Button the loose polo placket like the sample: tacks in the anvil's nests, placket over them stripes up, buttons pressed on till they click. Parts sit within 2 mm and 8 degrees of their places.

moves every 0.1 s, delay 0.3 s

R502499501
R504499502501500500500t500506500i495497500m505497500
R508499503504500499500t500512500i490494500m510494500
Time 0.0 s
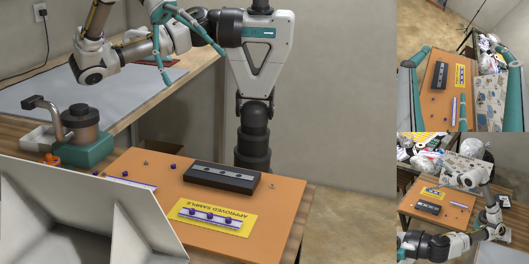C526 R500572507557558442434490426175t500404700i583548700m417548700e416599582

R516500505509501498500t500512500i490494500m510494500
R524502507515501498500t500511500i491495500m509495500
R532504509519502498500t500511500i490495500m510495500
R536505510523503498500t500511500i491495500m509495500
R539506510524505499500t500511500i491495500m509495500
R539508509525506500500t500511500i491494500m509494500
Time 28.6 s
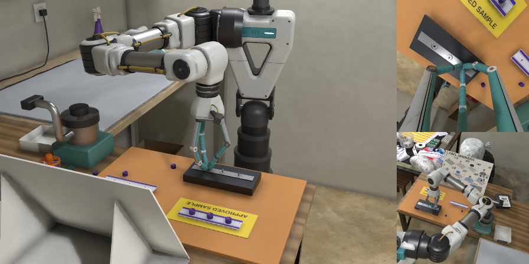C526 R506645504500600500403500524001t500494699i505503699m492504699e432582552

R501499501500502500500t500497500i502501499m498501499
R501498501500502500500t500497500i503501500m497502500
R501492501t500494500i505503500m496502500
R500485500m498501500
R492478498m501500500
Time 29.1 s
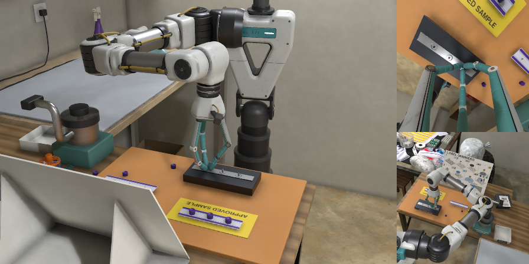C526 R506645504500600500403500526006t500491699i507504699m490505699e433582552

R484476497m501500500
R480482496
R482489497
R489495498
hold
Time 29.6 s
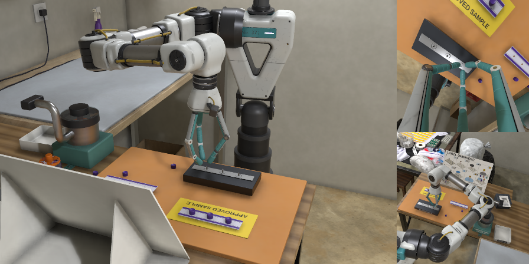C526 R503639503500600500404500527014t500486700i512507700m488507699e432580553

R499498500
hold
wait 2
Rt500496501i504502501m496502501
Rt500476506i521512506m479512506
Rt500447506i546526506m454527506
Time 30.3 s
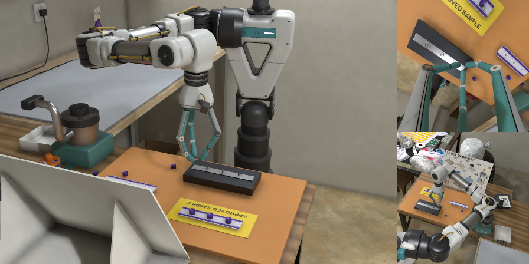C526 R498637502500600500404500527014t500486700i512507700m488507699e429579555

Rt500437499i559534499m441534499
Rt500447493i548528493m452528493
Rm474515494
hold
hold
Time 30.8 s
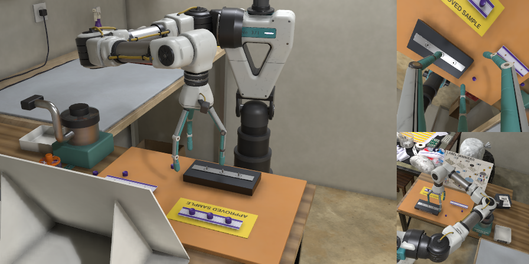C526 R498638502500600500404500527142t500423704i567539704m433539704e429579555

hold
R496499500500498500500t500506500i495497500m505497500
R489499499500495501500t500512500i490494500m510494499
R477499498500489501500t500512500i489494500m509495499
R467499497501484502500t500512500i490494500m509495500
R458499496502480503500t500512500i490494500m510494500
R452499495502478503500t500512500i490494500m511494500
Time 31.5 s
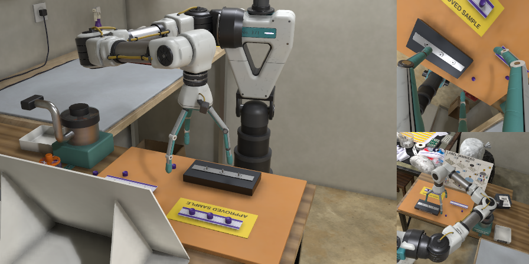C526 R497638502500600500403499525165t500411699i577545700m423545700e429579556

R449499495502477503500t500512500i490494500m510494500
R448499495502476503500t500512500i489494500m511494500
R448498495503475503500t500512500i489494500m511494500
R448499494503475504500t500512500i489494500m511494500
R448499494503475504500t500512500i489494500m511494500
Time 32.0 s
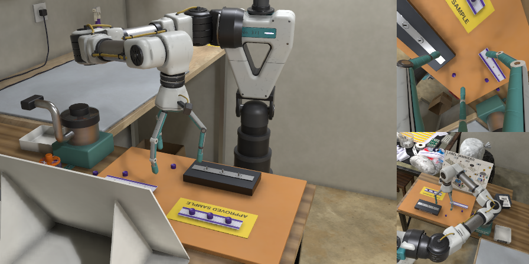C526 R480638500496600502400496499126t500432699i560535699m439535699e423578563

R449501495503476503500t500512500i490494500m511494500
R451506495503476503500t500512494i490494497m510494500e490497517
R455513495503477503500t500512483i490494487m510494489
R466519496503480503500t500512472i490494478m510494479
R478522498503483502500t500507481i491495473m510494471
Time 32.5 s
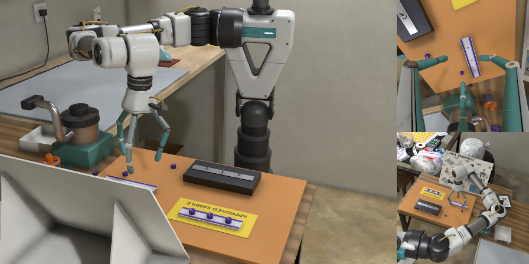C526 R457638498491600504408493462081t500454699i541524699m458524699e418577572

R489520499502489501500t500504487i497498487m503498487
R496516500501493501500t500501497i499499495m501499494
R500511501t500503497i499499501m501499502
R502508501t500501499i499499496m501499495
Rt500501499i498499499m501499499
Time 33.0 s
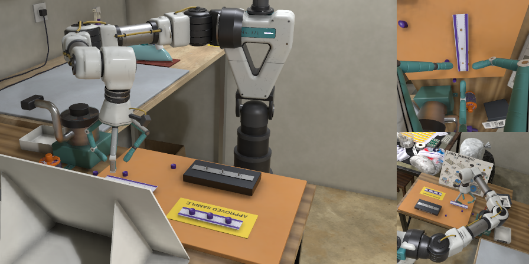C526 R444646497488599506420493441049t500469670i527516671m473516673e417578574

Rt500502498i498499496m502499495
Rt500499500i500500499m500500498
Rt500499500
Ri502501500
hold
